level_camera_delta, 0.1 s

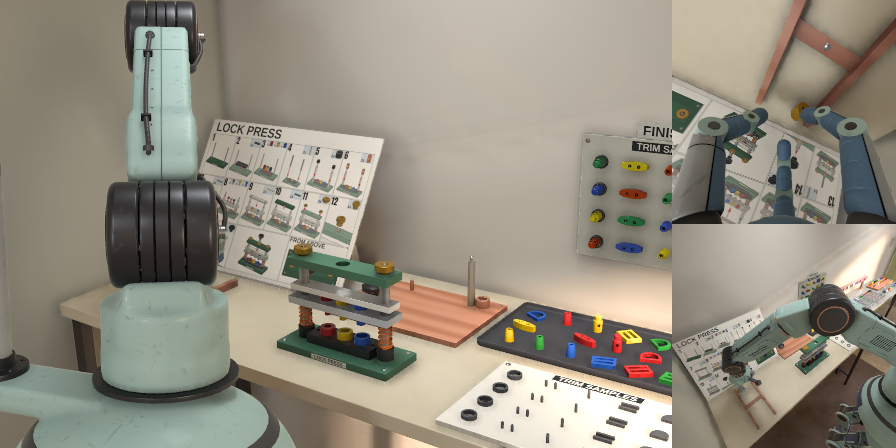R -264 542 1575, 19 97 16, -76 4 64, 43, tips 0 -30 147, 26 15 147, -26 15 147. Base. Camera 610, -1 30 95, 100 3 0

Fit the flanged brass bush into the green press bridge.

R497502504505470477500t500500500i500500500m500500500 B500500500
